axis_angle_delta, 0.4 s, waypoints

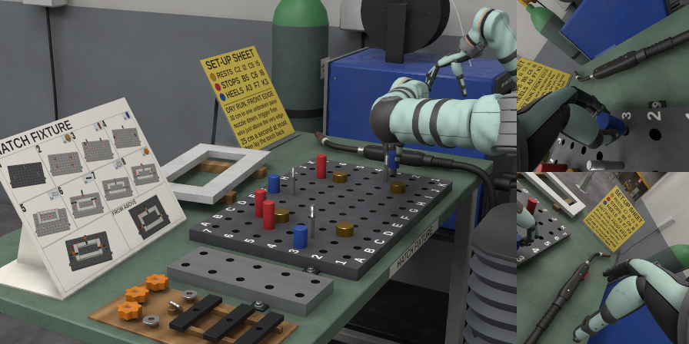R 407 -438 189, 0 0 -100, 100 -8 0, 81, tips 13 -10 103, 18 89 104, 3 90 105. L 467 -244 53, 0 0 -100, -68 74 0, 21, tips 14 -23 104, 18 -56 105, 4 -55 105. Base. Camera -166 1516 623, 48 -82 -32, -86 -50 0

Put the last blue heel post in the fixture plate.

right position: 0.0 0.0 0.0; rotation: -1.00 0.02 -0.08 0.1; thumb: 0.0 0.0 0.0
left position: 0.0 0.0 -0.6; gripper: 0.5; thumb: 0.2 -1.7 -0.5; index: -0.1 1.2 -0.4; middle: 0.0 0.5 -0.2
base: 0.0 0.0 0.0
